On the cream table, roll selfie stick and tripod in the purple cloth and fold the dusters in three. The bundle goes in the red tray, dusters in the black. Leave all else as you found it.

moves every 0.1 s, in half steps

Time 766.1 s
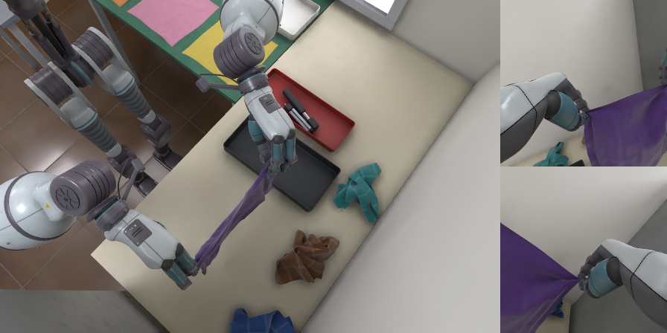C570 R463682261535584459565447446000t521554651i531569654m505566653e322700286 L509681316507583444437547562000t521449652i530433654m506438654e502675475

R518536485 L516538486
R517534488 L517536488
R513536489 L515536488
R506534494 L509534495
R496530501 L497528503
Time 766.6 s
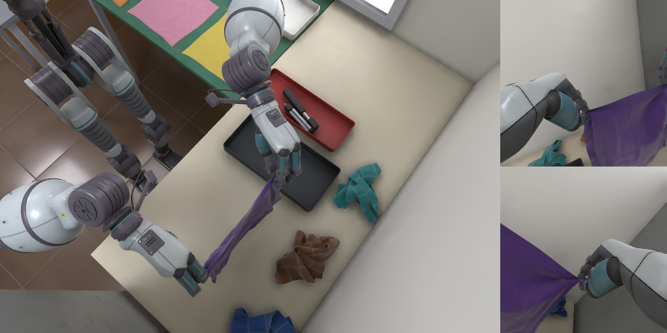C570 R467690259535584459565447446000t521554651i531569654m505566653e323703288 L512690313507583444437547562000t521449652i530433654m506438654e500679474

R483524512 L484524514
R474520522 L474520522e489506523
R469518526 L469518526
R467518527 L467518527
R469520526e462500511 L469518526
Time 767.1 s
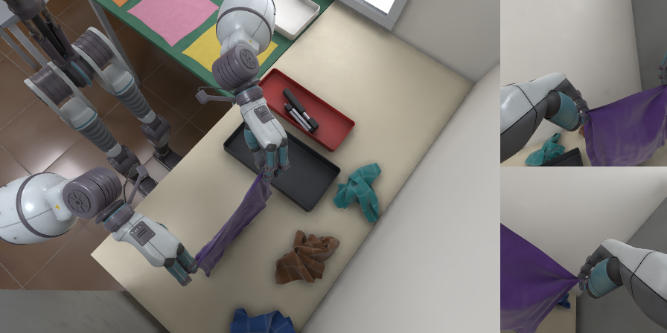C570 R460695264535584459565447446000t521554651i531569654m505566653e315705292 L506695318508583444437548562000t521449652i530433654m506438654e496682479

R471518525 L469518526
R470520523501498502500 L473520525503500501500
R470524523503496503500 L473524525504502501500
R473524520506494504500 L474524522506502500500
R475526519508494506500 L473526520507502502500
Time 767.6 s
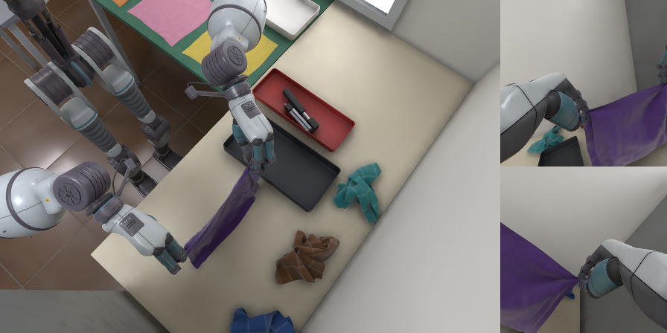C570 R453701270535585462567448447000t521554651i531569654m505566653e306704295 L499700325507584446438546563000t521449652i530433654m506438654e493683485

R474526518509492507500 L475526519508502504500
R474526518511492507500 L475528519508504504500
R474524518511492507500 L475526519507504502500e500492513
R475526519510492505500 L475524519509502501500
R475526519508492506500 L478524521509502501500
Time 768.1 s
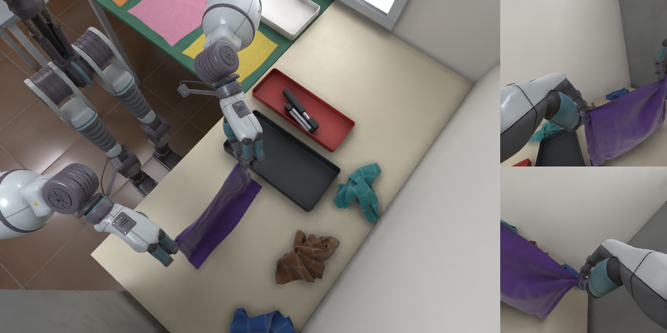C570 R446708275533590472574457448000t521554651i531569654m505566653e297699293 L492708330504588452438540568000t521449652i530433654m506438654e492683488

R475526519508492506500 L475526519507502502500
R477526519509492507500 L475526519507504502500
R475526519509492507500e469470485 L475526519507504502500
R474526518508492506500e467470486 L475526519507502502500
R474528518508492504500e466474493 L475528519507502502500
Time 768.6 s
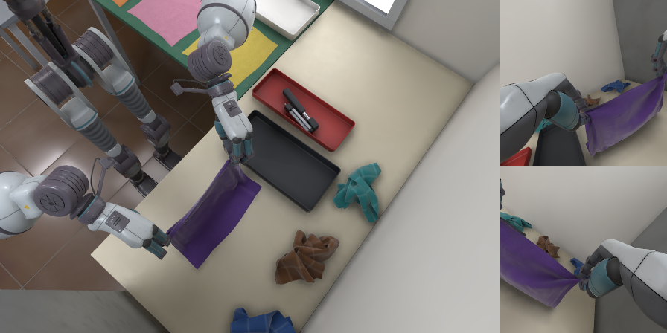C570 R440714280530593479579464450000t521554651i531569654m505566653e289693291 L486713335502590456439536571000t521449652i530433654m506438654e490683491

R474532522506492504500e468482501 L474532522507502502500
R476524521503492503500e469482502 L476526521504502501500
R474528522501492504500 L474530522504502501500
R474530522501492504500 L474530522504502499500
R473530520501492504500 L474528522506502498500
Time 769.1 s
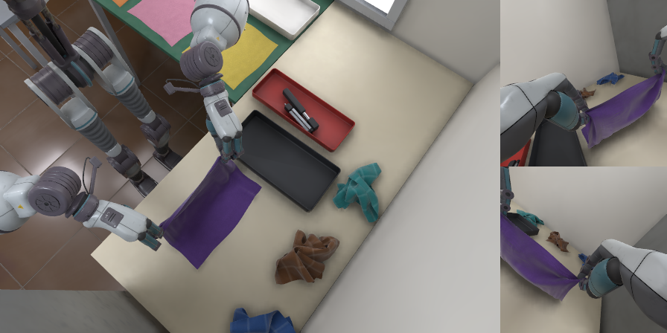C570 R433722286528595484584468456000t521554651i531569654m505566653e281689292 L479722341502592461441532574000t521449652i530433654m506438654e487684495

R473530520503492503500 L473528520506502500500
R473530520503492503500 L473528520504502501500
R474530522501492504500 L473530520504502501500e492500513
R476528521501492502500 L474528522504504499500
R476528521501492502500 L475528519504504499500
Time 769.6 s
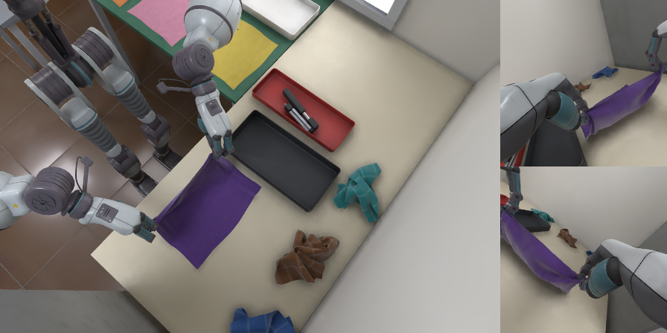C570 R427729291527595487587470461000t521554651i531569654m505566653e274685293 L472729346501593465443530576000t521449652i530433654m506438654e485685498

R473530520503492503500 L474532522504502501500
R473530520503492503500 L475530519504502501500
R475528519501494504500 L475528519504502501500
R474530522501494504500 L473528520504502501500
R474528522501494502500 L474528522504502499500
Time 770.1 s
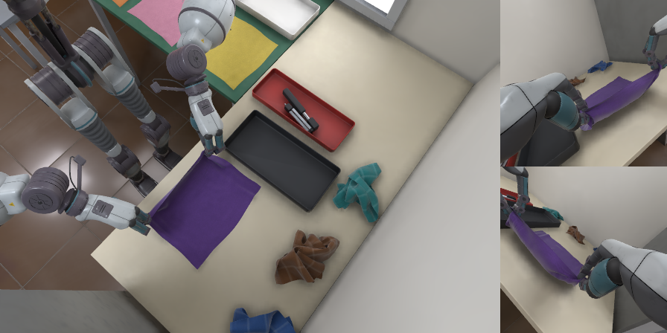C570 R420737297525596490590473466000t521554650i531569654m505566653e269681295 L465737352500595468444527578000t521449652i530433654m506438654e481686502

R474526522501494502500 L472528523
R472524523 L474526522502500499500
R472524523 L472524523e486502515
R472524523 L474524522e487502517
R473524525 L473524525e483502519
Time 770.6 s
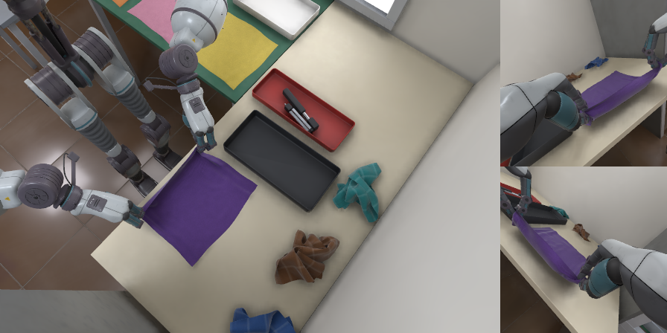C570 R413743302525597491591474468000t521554650i531569654m505566653e263679299 L459743357501595469444526579000t521449652i530433654m506438654e477688506

R473526525 L473526525
R472524523 L472522523
R472524523 L472524523
R472524523e478496523 L472524523
R472524523e478496523 L474524522
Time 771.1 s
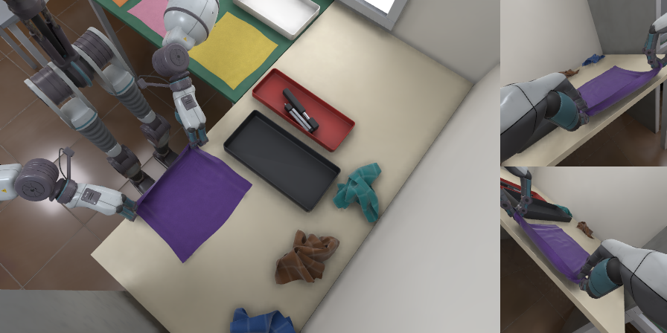C570 R407749308525596491591474468000t521554650i531569654m505566653e257679306 L452749363501595469444526579000t521449652i530433654m506438654e471689510

R472524523e478498527 L474524522
R478520521e481500526 L477518519
R484512514 L484512514
R491508505 L492508507
hold
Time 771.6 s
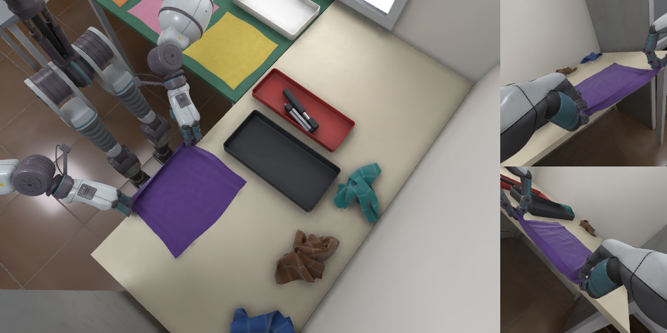C570 R402753312525596491591474468000t521554650i531569654m505566653e253678311 L447753367501595469444526579000t521449652i530433654m506438654e467689514

hold
hold
hold
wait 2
R500498500 L498500501
hold
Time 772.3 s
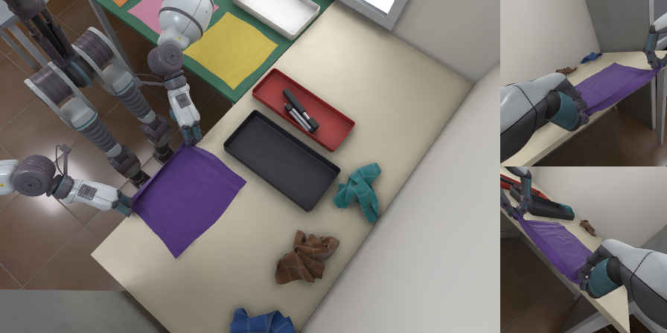C570 R402753312525597491591474468000t521554650i531569654m505566653e253678311 L447753367501595469444526579000t521449652i530433654m506438654e467690514

R499498503
L501498502
R500500500
hold
hold
hold
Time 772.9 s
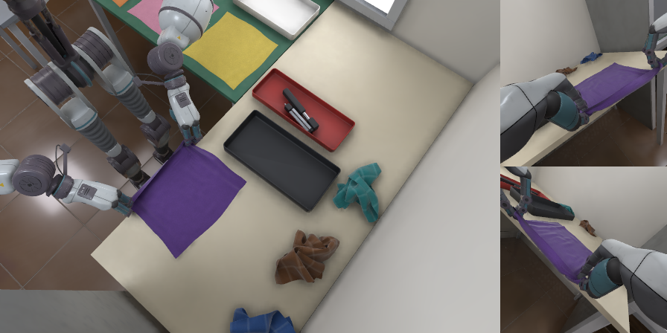C570 R402753312525597491591474468000t521554650i531569654m505566653e253678311 L447753367501595469444526579000t521449652i530433654m506438654e467689514

R497500503 L496502501
R492502507 L493504505
R487506511 L489508510
R483508512 L486508514
R481508513 L483510517
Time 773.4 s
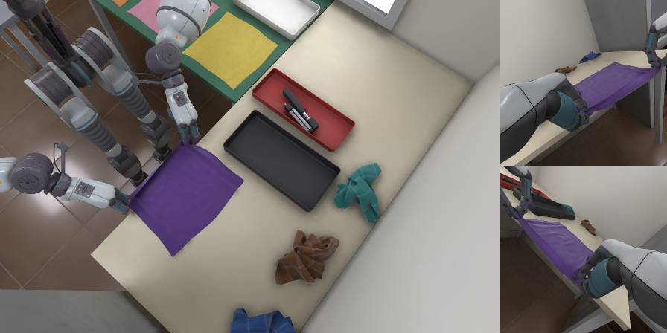C570 R399754314524597491591474468000t521554650i531569654m505566653e251678313 L445754369501595469444526579000t521449652i530433654m506438654e466689515

R484508514t502507498i499491497 L482510515
R487508511t502504499i499493498m501499500 L488508513t502489496i499508497m500502498
R490506508t502503499i499494498m501500500 L491506510t501497499i499503499m500497500
R492502503t502500500i499496499m500501501 Lt500506501i500496500m500491501
Rt501495501i499500499m500504501 L499502503t501508501i500494500m500490501
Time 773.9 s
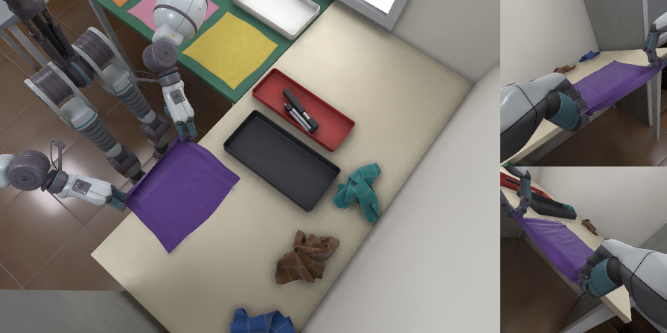C570 R396755316525597491591474468000t520552651i530569654m506567653e249677316 L442756372501595469444526579000t521452653i530432654m506432654e463689517

Rt501491502i500503500m500505501 Lt501508501i500494500m500492501
Rt501492502i500504501m500505501 Lt500504500i500497500m500497500
Lt500501500
Rt500497500i500503500m500502500 Lt500501500i500499500m500499500
Rt500497500i500503500m500503500 Lt500502500i500498500m500498500
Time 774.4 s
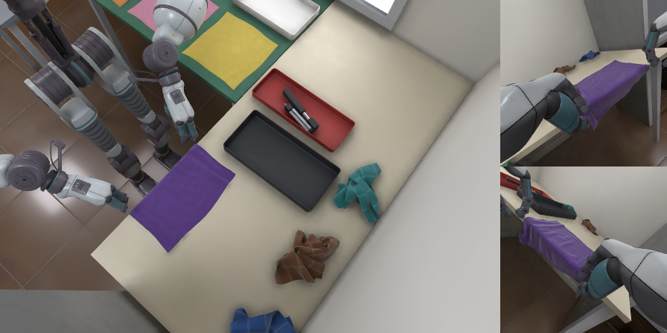C570 R396755316524597491591474468009t521544653i530573655m506573654e248677316 L442756372501595469444526579010t521457653i530427654m506427655e463689517

R498500501i500502500 L498500501
hold
Rt500498500i500501500m500501500 Lt500502500i500498500m500498500
Rt500497500i500503500m500503500 Lt500503500i500497500m500497500
L501500502
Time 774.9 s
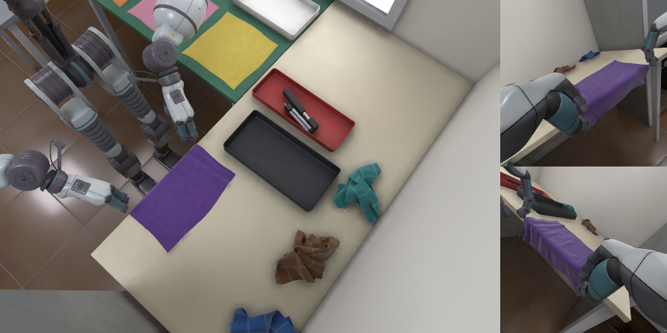C570 R396755316524597491591474468017t521540653i530576655m506577654e248677316 L442756372501595469444526579017t521461653i530423654m506423655e463689518

hold
Rt501498500i500501500m500501500 Lt500501500i500499500m500499500
R498500501t501497500i500503500m500503500 Lt500503500i500497500m500497500
Rm500502500
hold
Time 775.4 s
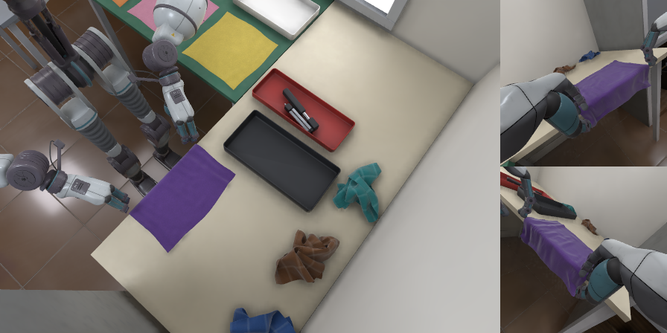C570 R396755316524597491591474468023t522536653i530580655m506580654e248676316 L442756372501595469444526579024t521464653i530420654m506420655e463689518

Rt500498500i500501500m500501500 Li500499500m500499500
R499500498t500497500i500503500m500503500 L501500502t500503500i500497500m500497500
hold
hold
R498500501t500498500i500501500m500501500 L498498501m500499500
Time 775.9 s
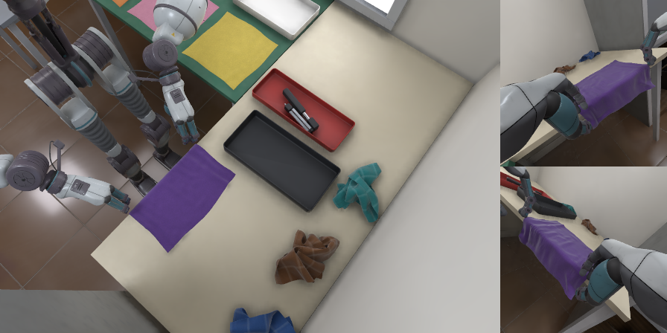C570 R395755316524597491591474468029t521533653i530583655m506583654e248676316 L442756372501595469444526579030t521467653i530417654m506417655e463689518

R497494499t500497500i500502500m500502500 L501492502t501502500i500498500m500498500e510494499
R499486496t500498500i500501500 L505484502
R499476492t500497500i500503500m500503500 L510474503t500504500i500496500m500496500
R500468487t500499500i500502500m500502500 L510468505t500502500i500499500m500499500
R497464486t500497500i500504500m500503500 L513464506t500504500i500496500m500496500
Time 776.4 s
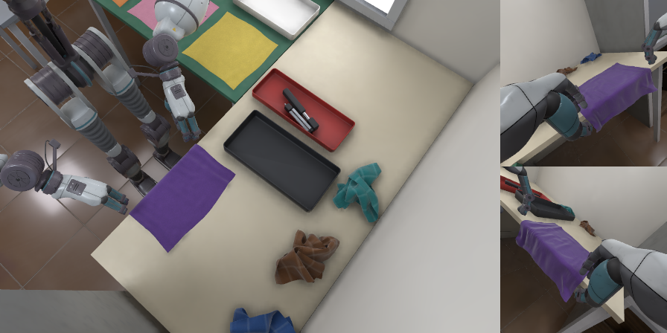C570 R395750314525597491591474468036t521530653i530586655m506586655e247673313 L444750373501595469444526579036t521470653i530414654m506413655e466686519

R497466486t500498500i500501500m500501500 L513464506t500501500i500499500m500499500
R500468483501502502500t500497500i500503500m500503500e503476471 L521464505503496501500t500504500i500496500m500496500
R508470480501504502500e509480465 L531464504504490501500t500501500i500499500m500499500
R515474476501506504500e517490464 L547466500507484502500t500504500i500497500m500497500
R516480473502508506500 L558466501509480501500t500502500i500499500m500499500
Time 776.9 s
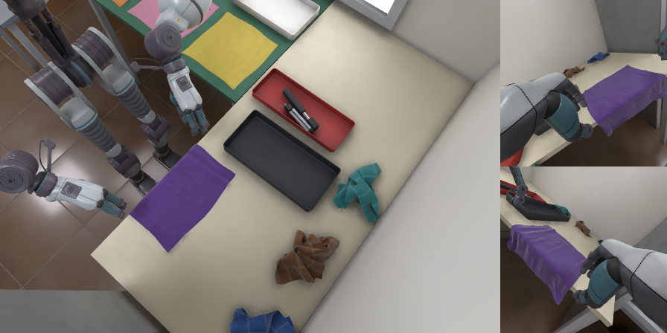C570 R396743309522597491590476465042t521527653i530589655m506589655e249668306 L452741374502596472438523575044t521474653i530410654m506410655e470682519

R519480470505508507500 L562466501511478502500t500503500i500497500m500497500
R519480470505508507500 L562466501511478502500t500501500i500499500m500499500
R519480470502508506500 L561466500511478502500t500502500i500498500m500498500e527496475
R520480472502508506500 L564466501513478500500
R520480472502508506500 L562466501513478500500t500502500i500498500m500498500
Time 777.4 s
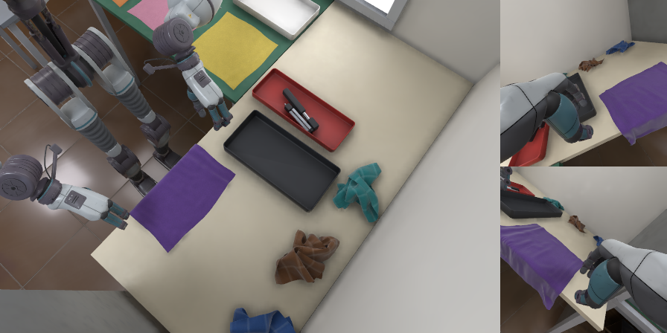C570 R401738302517598493589482458042t521527653i530590655m506589655e255669299 L468733375505598482424515563049t521477653i530407654m506407655e477680514

R520480472503510508500 L560468502511478502500
R518480472503510508500 L561466500511478502500t501502500
R520478472503508508500 L563466499511478502500i500499500m500499500
R519480470502508506500 L562466501513478502500i500498500m500499500
R519482470502508506500 L562468501513478500500t500501500m500499500e527502463
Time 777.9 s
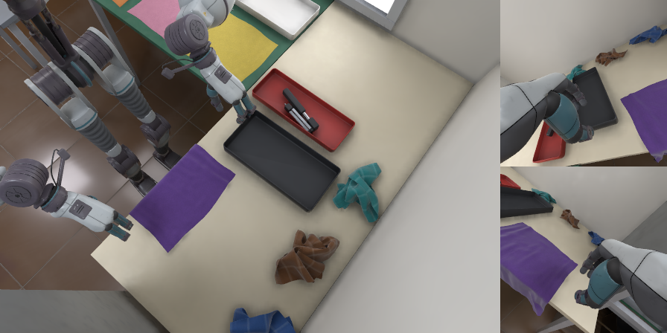C570 R405733295510599494586488451042t521527653i530590655m506589655e262672293 L483724376505600493413507549053t522479653i530405654m506405655e482681507

R515484478504506505500 L551472499511482500500t500501500m500499500
R511488483503504503500 L535480498506488500500
R506492492501504502500 L519488500504494499500
L507496502502496499500
hold
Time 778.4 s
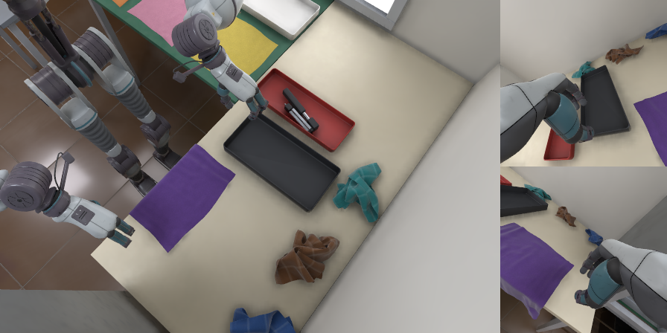C570 R407731292508600495585491447042t521527653i530590655m506589655e265674291 L490721376505600498409505541054t521479653i530404654m506404655e486681502

R500500500
hold
hold
hold
R502500499 L502500499
hold
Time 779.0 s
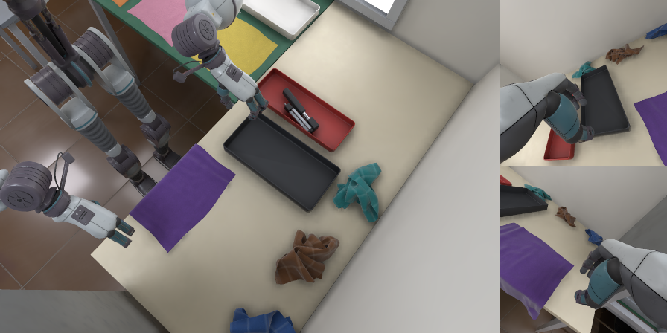C570 R407731292508600495585491448042t521527653i530590655m506589655e266674291 L490721376505600498409505541054t521479653i530404654m506404655e485681502

hold
hold
L512504504500494500500t500501500
L526508512500484500500t500502500i500499500m500499500
L542512523501474502500
L553516530501466502500m500498500
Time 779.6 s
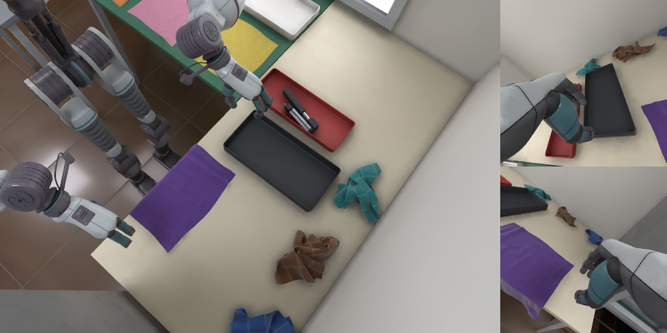C570 R407731292508600495585491448042t521527653i530590655m506589655e266674291 L494722378504600498405505532056t521481653i530404654m506404655e485682502

L562518531501462502500i500499500
L562518531501460502500t500501500e497504499
L562516531501460502500i500499500
L562516531501460502500t500501500i500498500m500499499
L562518531501462502500t500501500
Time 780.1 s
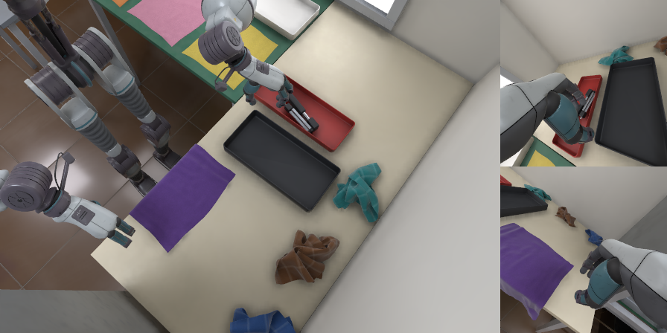C570 R407731292508600495585491448042t521527653i530590655m506589655e266674291 L508726386503600499400503502058t521481653i530403654m506402655e484683502

L563516533501462502500t500501500m500499500
L563516533501462502500t500502500m500499500
L560518532501462502500i499499500m500499500e501512485
L552520526503464501500m500499500e500512483
L542524523503470501500i500499500e498514484
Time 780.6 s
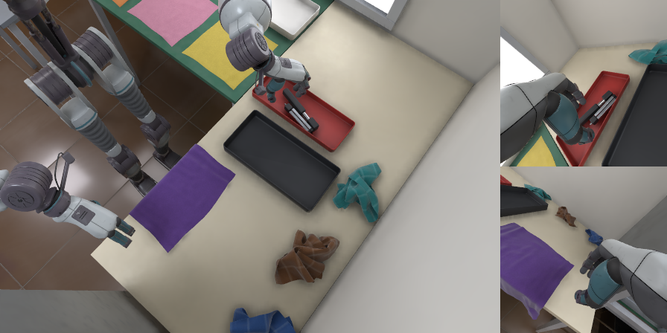C570 R407731292507600495585491448042t521527653i530590655m506589655e266674291 L525731395500600499406500466062t521483653i530401654m506401654e483686499

L531526517502476499500e493514487
R498504501 L520538514502480499500e490518491
L517536511499482498500
L515536512500482500500
L515538512500484500500
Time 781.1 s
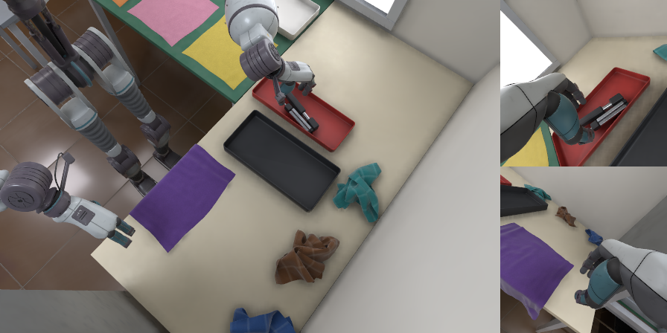C570 R407731292508600495585491448042t521527653i530590655m506589655e266674291 L531739398500600499414499449063t521483653i530400654m506400654e480690497

L514534510500484500500
L514530510501486497500
L511520507501490497500
L505512502
L501504502500498500500
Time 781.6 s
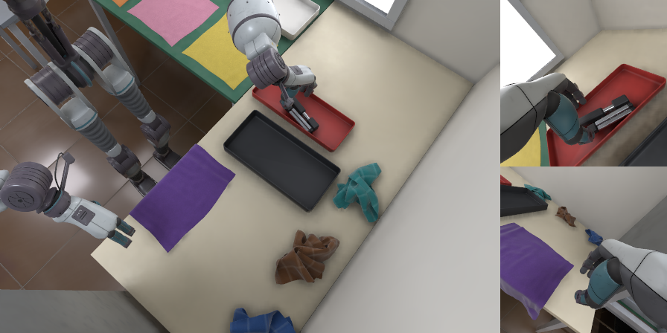C570 R407731292508600495585491448042t521527653i530590655m506589655e266674291 L534745400500600500419500441063t521483653i530400654m506400654e479693494

hold
hold
hold
L500506500
L500512500
L500522500
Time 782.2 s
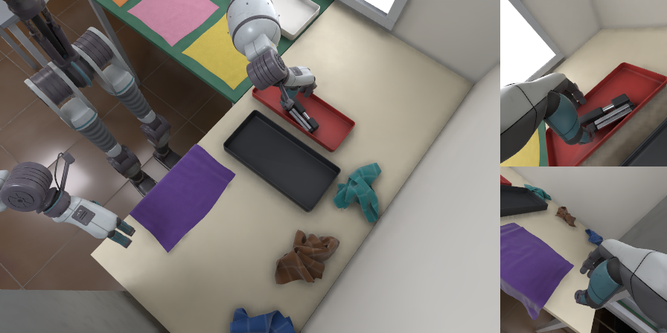C570 R407731292508600495585491448042t521527653i530590655m506589655e266674291 L534747400500600500419500441063t521483653i530400654m506400654e478694494

L499526498
L500528500e497504499
L500524500e500502500
L500518500
L500514500
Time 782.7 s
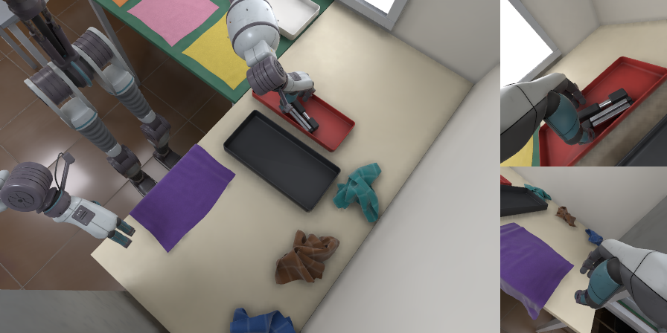C570 R407731292508600495585491448042t521527653i530590655m506589655e266674291 L534753400500600500419500441063t521483653i530400654m506400654e477695494

L500510500
L500512500
L500510500
L500508500
hold
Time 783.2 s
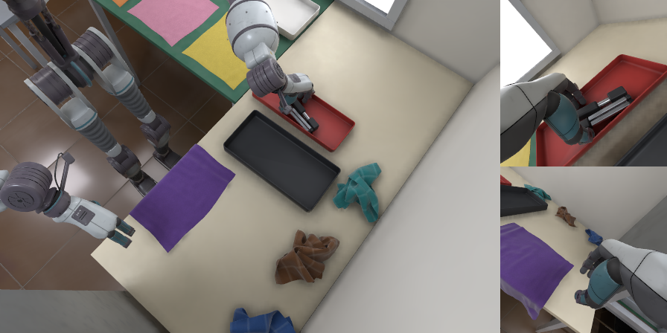C570 R407731292508600495585491448042t521527653i530590655m506589655e266674291 L534755400500600500419500441062t521483653i530400654m506401654e477696494

hold
Lm500498500
hold
Lt501502500
Lt500499500i500501500m500499500
L503502501t500495500i500503500m500501500
Lt501492500i500505500m500502500
Lt501491499i500506500m500503500
Lt500501500i500501500m500501500
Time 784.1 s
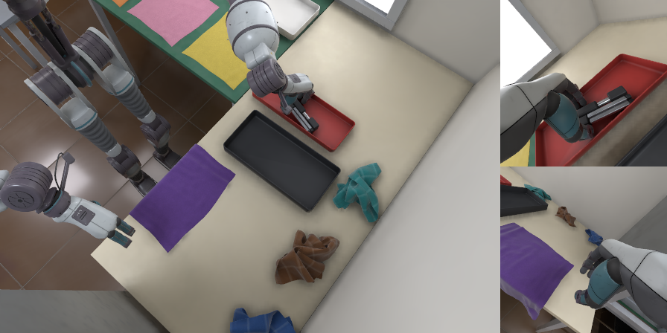C570 R407731292508600495585491448042t521527653i530590655m506589655e266674291 L534755400500600500419500441050t522475653i530406654m506404654e477696494

hold
Lt499503500i500501500m500501500
Lt500499500m500500501
Lt500493500i500505500m500501500
Lt500498500i500502500m500502500
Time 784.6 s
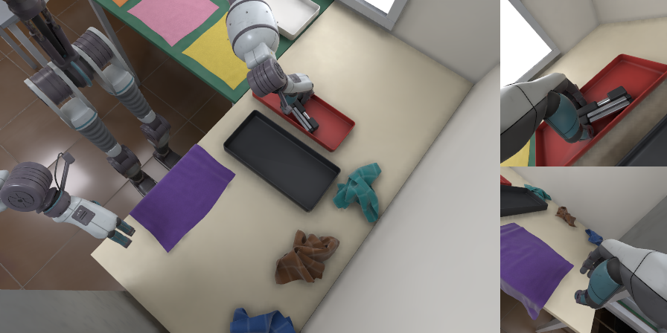C570 R407731292508600495585491448042t521527653i530590655m506589655e266674291 L534755400500600500419500441048t522475653i530408654m506405654e477696494

Lt500497500i500502500
Lt501491498i500506499m500505499
Lt500500501i500501500m500501500
Lt500502500
L501500502t499500500i500501500m500499500
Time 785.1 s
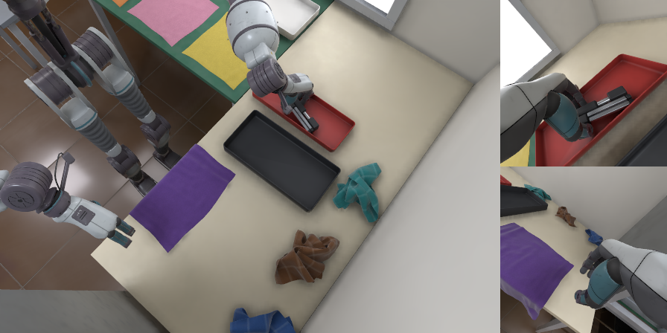C570 R407731292508600495585491448042t521527653i530590655m506589655e266674291 L534755400500600500419500441045t522474653i530410654m506407654e477696494

Lt501490498i500507499m500504499
Lt501481496i500512498m500507499
L502500499t500503501i500498501m500501501
Lt500498500i500501500
Lt501490498i499507498m500502499
Lt502480495i499513497m500505498
Lt502480495i500513497m500506498
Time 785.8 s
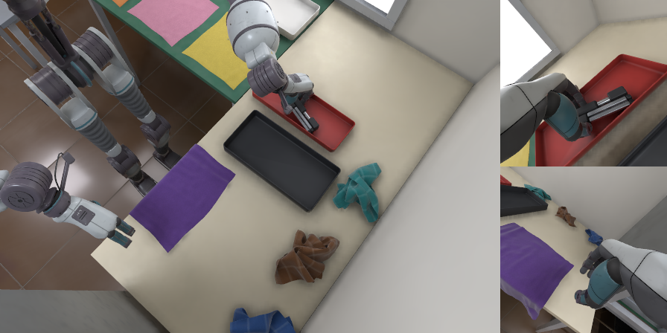C570 R407731292508600495585491448042t521527653i530590655m506589655e266674291 L534755400500600500419500441038t521469652i530413654m506410654e477696494

Lt502480495i500513497m500506499
hold
hold
Lt502481496
Lt502482496
Li500512498m500505499
Lt502486497i500510498m500504499
Lt502479495i500515497m500506499
Lt503475493i499517496m500508498
Lt503473492i499519495m500509497
hold
hold
Lm501509498
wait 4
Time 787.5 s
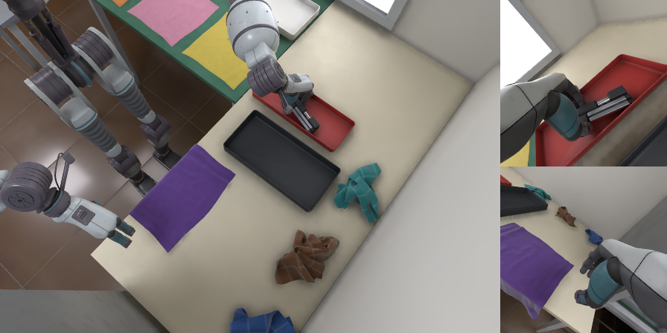C570 R407731292508600495585491448042t521527653i530590655m506589655e266674291 L534755400500600500419500441036t521469653i530413654m506411654e477696494

hold
Li500519495
Lm500508498
hold
hold
hold
hold
hold
hold
hold
hold
hold
hold
hold
hold
hold
hold
hold
hold
hold
hold
hold
hold
hold
hold
hold
hold
hold
hold
hold
hold
hold
hold
hold
hold
hold
hold
hold
hold
Lt502476493i500517495m500507498
Lt502476494
Lt503474493i499519495m500508498
Lt503473492
hold
Li500519495
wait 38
Lm500507498
hold
hold
hold
hold
hold
hold
hold
hold
hold
hold
hold
hold
hold
hold
hold
hold
hold
hold
hold
hold
hold
hold
hold
hold
L501498502
L501496502
L501494502
L503492501
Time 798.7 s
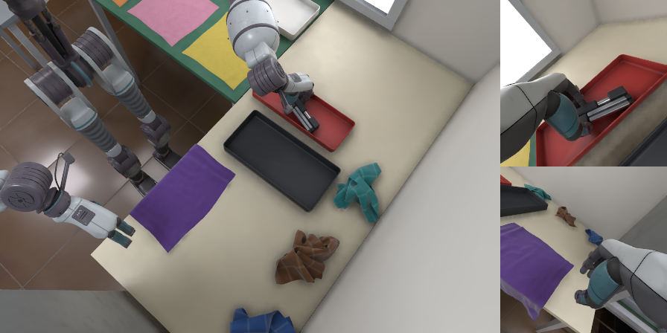C570 R407731292508600495585491448042t521527653i530590655m506589655e266674291 L534755401500600500419500441037t521469653i530414654m506411654e477695494

L503490501
L503490501
L501488502
L501486502
L501480502
